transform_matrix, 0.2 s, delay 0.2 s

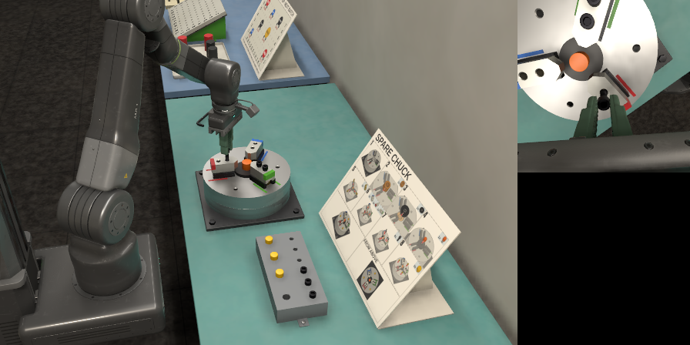R 394 349 177, -1 1 -100, -61 -79 0, 15. Base. Camera 195 -969 1051, 17 79 -59, 98 -22 0
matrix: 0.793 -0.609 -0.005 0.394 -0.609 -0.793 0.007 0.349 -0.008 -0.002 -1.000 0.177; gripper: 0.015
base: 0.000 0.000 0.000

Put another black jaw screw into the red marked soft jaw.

matrix: 0.794 -0.608 -0.005 0.394 -0.608 -0.794 0.007 0.349 -0.008 -0.003 -1.000 0.155; gripper: 0.000
